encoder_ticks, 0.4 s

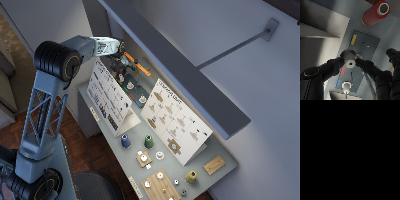R joints -35 40 10 89 -4 49 18, 612 508 957, -1 8 -100, 90 44 3, 22, tips 0 -25 176, 30 94 176, 0 21 178, -30 100 175. Torso joints 492. Base. Camera 419 -375 1982, 23 51 -83, 90 -44 -2
1653,2503,2158,3062,2008,2602,2251,22,0,-25,176,30,94,176,0,21,178,-30,100,175,492,0,0,2048

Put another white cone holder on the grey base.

1622,2504,2131,3060,1997,2579,2313,8,0,-12,172,30,94,176,0,3,171,-30,100,175,492,0,0,2048
